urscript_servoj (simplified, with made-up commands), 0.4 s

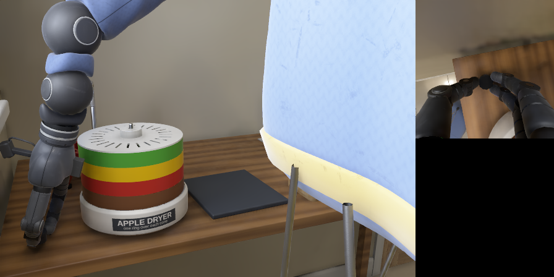R joints 93 -12 -120 98 -48 -15 -141, 569 363 42, 17 26 -95, 92 -38 6, 21, tips 0 -22 176, 15 21 178, -15 21 178. Torso joints 766. Base. Camera -141 389 400, 85 -44 -28, -46 -89 0
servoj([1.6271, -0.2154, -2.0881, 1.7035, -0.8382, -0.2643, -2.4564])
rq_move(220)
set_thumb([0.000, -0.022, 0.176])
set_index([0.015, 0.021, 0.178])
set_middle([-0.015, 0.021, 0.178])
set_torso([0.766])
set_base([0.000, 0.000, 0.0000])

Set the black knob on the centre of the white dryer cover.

servoj([1.6540, -0.1628, -2.0693, 1.8702, -0.7955, -0.4170, -2.4044])
rq_move(245)
set_thumb([0.000, -0.013, 0.173])
set_index([0.015, 0.014, 0.175])
set_middle([-0.015, 0.012, 0.175])
